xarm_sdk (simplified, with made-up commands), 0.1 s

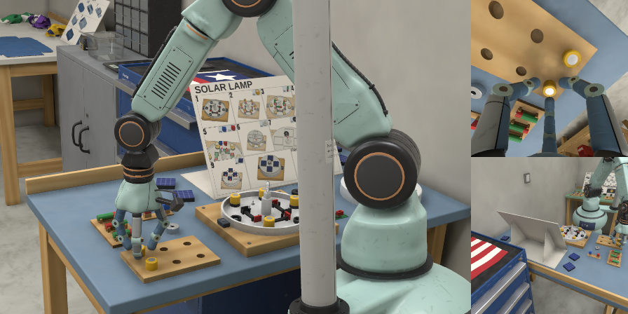R 358 247 31, 0 0 -100, 11 99 0, 35, tips 0 -26 147, 22 13 147, -22 13 147. Base. Camera -664 842 655, 73 -60 -34, -62 -78 4
arm.set_servo_cartesian([358.5, 247.0, 31.5, -180.0, -0.2, 173.5])
arm.set_gripper_position(210)
arm.move_thumb(0.0, -25.6, 146.8)
arm.move_index(22.3, 12.7, 146.7)
arm.move_middle(-21.8, 12.9, 146.5)
base.move(0.0, 0.0, 0.0)

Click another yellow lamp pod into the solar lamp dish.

arm.set_servo_cartesian([358.6, 247.1, 31.6, -180.0, -0.2, 173.5])
arm.set_gripper_position(179)
arm.move_thumb(0.0, -20.6, 146.8)
arm.move_index(17.3, 10.7, 146.7)
arm.move_middle(-17.8, 9.9, 146.5)
